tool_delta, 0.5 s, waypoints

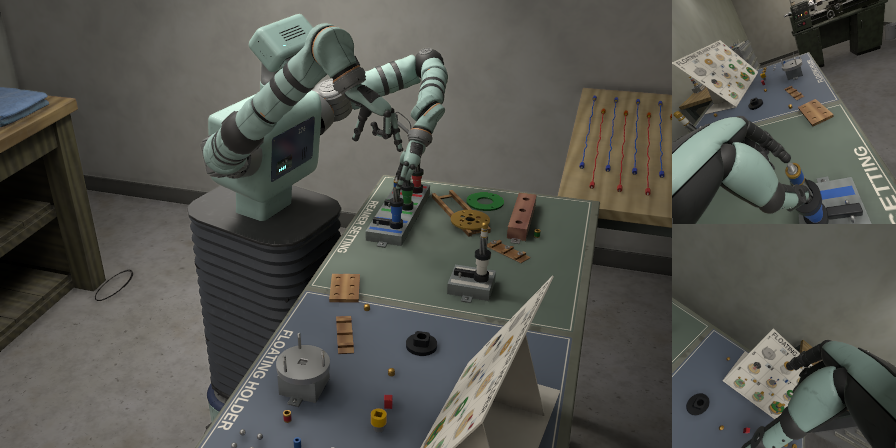R 61 585 1367, 0 100 0, 82 0 -57, 61, tips 13 -11 103, 13 89 104, 5 37 63. L 133 893 1813, -42 91 0, -1 0 100, 19, tips 13 -18 105, 13 -61 105, 6 -36 60. Base. Camera 1952, -2 49 87, 100 3 0

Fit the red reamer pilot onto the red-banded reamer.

R500500500500500500499t500500500i500500500m500500500 L513503464501499498501t500500500i500499500m499500502 B500500500
